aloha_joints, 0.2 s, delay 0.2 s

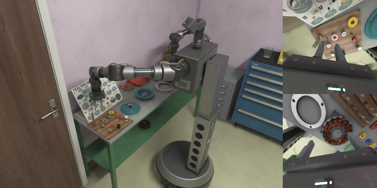R joints 110 54 -123 125 -70 1 -70, 419 -361 184, 0 0 -100, 73 -68 0, 110. L joints 102 52 -124 73 -68 14 -106, 545 529 157, 0 -1 -100, -61 -79 1, 33. Torso joints 803. Base. Camera -494 1378 1121, 50 -67 -55, -80 -60 0
[1.779, 0.913, -2.165, 1.276, -1.194, 0.250, -1.857, 0.30, 1.927, 0.935, -2.151, 2.174, -1.216, 0.013, -1.215, 1.00, 0.803, 0.000, 0.000, 0.000]

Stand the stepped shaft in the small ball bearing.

[1.770, 0.893, -2.228, 1.031, -1.195, 0.360, -2.064, 0.30, 1.926, 0.936, -2.152, 2.174, -1.215, 0.013, -1.216, 1.00, 0.803, 0.000, 0.000, 0.000]
